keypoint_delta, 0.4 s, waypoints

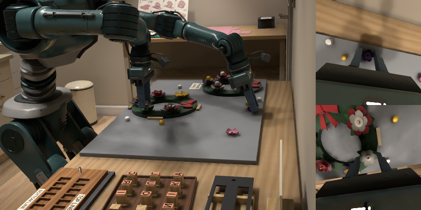R -70 394 1339, 0 100 0, -26 0 -96, 50. L 276 423 1304, 32 94 -9, -27 0 -96, 35. Base. Camera 453, -2 29 96, 100 7 0

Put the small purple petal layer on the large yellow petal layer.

R500509500499500496501500504 L500500500501500504499500496 B500500500
